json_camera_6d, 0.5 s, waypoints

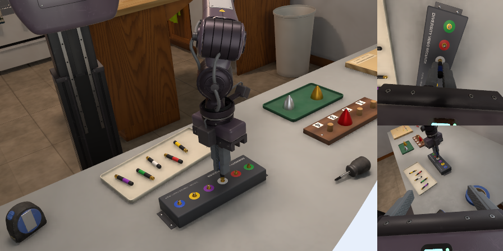R -379 6 686, 88 28 37, 16 57 -81, 110. L 71 88 854, 10 86 50, 67 31 -67, 9. Camera 1383, -11 -86 -50
{"right": {"position": [-0.379, 0.006, 0.686], "rotation": [0.440, -0.770, -0.462, 0.155, 0.572, -0.805], "gripper": 0.110}, "left": {"position": [0.071, 0.088, 0.854], "rotation": [0.731, -0.405, 0.549, 0.674, 0.310, -0.670], "gripper": 0.009}}

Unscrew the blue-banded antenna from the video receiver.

{"right": {"position": [-0.379, 0.005, 0.686], "rotation": [0.441, -0.770, -0.461, 0.155, 0.571, -0.806], "gripper": 0.110}, "left": {"position": [0.071, 0.088, 0.854], "rotation": [-0.274, -0.462, 0.844, 0.956, -0.225, 0.187], "gripper": 0.000}}
